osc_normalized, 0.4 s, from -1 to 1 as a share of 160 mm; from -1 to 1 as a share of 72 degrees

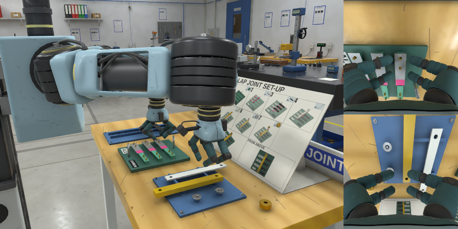R 406 -234 87, 0 0 -100, 9 100 0, 22, tips 19 -19 109, 19 19 109, -19 19 109, -19 -19 109. L 428 135 33, -2 0 -100, 100 -9 -2, 26, tips 19 21 108, 19 -21 109, -19 -21 109, -19 21 109. Base. Camera 6 -778 425, 45 85 -28, 88 -48 -2

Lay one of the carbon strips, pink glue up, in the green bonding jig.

[0.000, 0.003, 0.001, 0.000, 0.000, 0.000, 0.61, 0.000, 0.000, 0.000, 0.000, 0.000, 0.000, 0.000, 0.000, 0.000, 0.000, 0.000, 0.000, 0.104, 0.634, 0.028, 0.000, -0.003, 0.000, 0.50, 0.000, 0.006, 0.007, 0.000, 0.000, 0.000, 0.000, 0.000, 0.000, 0.000, 0.000, 0.000, 0.000, 0.000, 0.000]
